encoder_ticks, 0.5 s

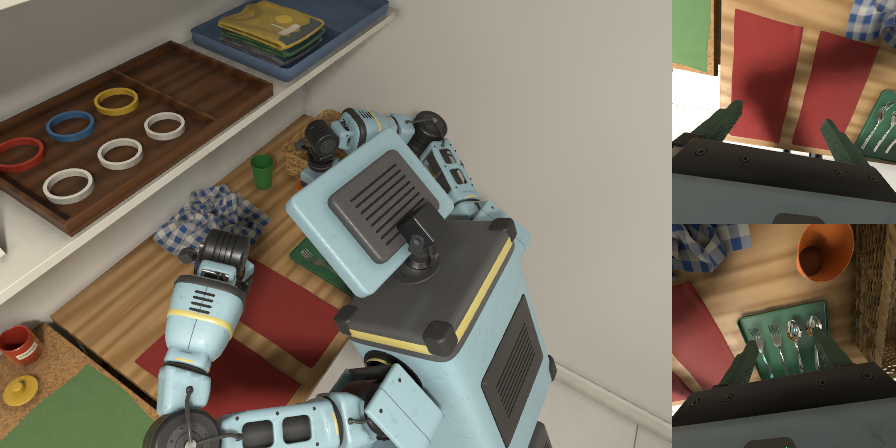R joints 143 40 -92 100 106 -97 61, 516 -193 961, 1 0 -100, 0 -100 0, 75. L joints 157 54 -93 117 110 -98 64, 447 241 1022, 15 0 -99, 0 -100 0, 110. Torso joints 299. Base. Camera 11 573 1867, 33 -58 -74, -83 -56 7
3670,2505,1005,3186,3249,939,2738,75,3832,2658,987,3378,3304,934,2780,110,299,0,0,2048

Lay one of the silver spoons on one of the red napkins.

3669,2655,980,3398,3240,977,2793,52,3770,2682,1050,3465,3147,980,2835,110,300,0,0,2048
